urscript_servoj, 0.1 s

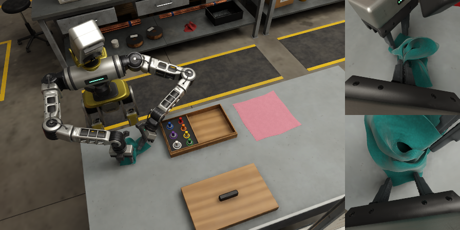R joints 89 6 -102 76 -88 78 -89, 461 27 18, 0 0 -100, 35 94 0, 55. L joints 54 61 -71 119 -97 44 -39, 419 114 41, 27 -66 -71, -96 -13 -24, 3. Torso joints 364. Base. Camera 1214 143 1238, -61 13 -78, 30 95 -8
servoj([1.5481, 0.0992, -1.7829, 1.3270, -1.5354, 1.3562, -1.5557]) # right
rq_move(128) # right
servoj([0.9492, 1.0700, -1.2322, 2.0688, -1.6907, 0.7592, -0.6755]) # left
rq_move(248) # left
set_torso([0.364])
set_base([0.000, 0.000, 0.0000])

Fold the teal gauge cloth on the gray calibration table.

servoj([1.5429, 0.0974, -1.7861, 1.3236, -1.5388, 1.3521, -1.5565]) # right
rq_move(243) # left
